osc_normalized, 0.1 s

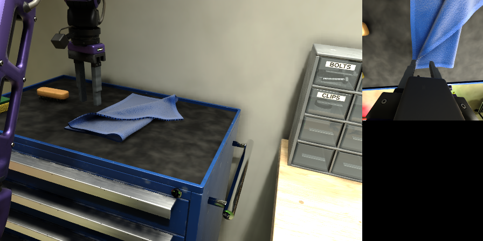R 520 182 1035, 2 -3 -100, -15 -99 2, 36. Camera -83 -247 1304, 88 27 -40, 33 -94 8

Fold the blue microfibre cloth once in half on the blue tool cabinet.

[0.098, -0.100, 0.014, 0.000, -0.008, -0.100, 0.17]
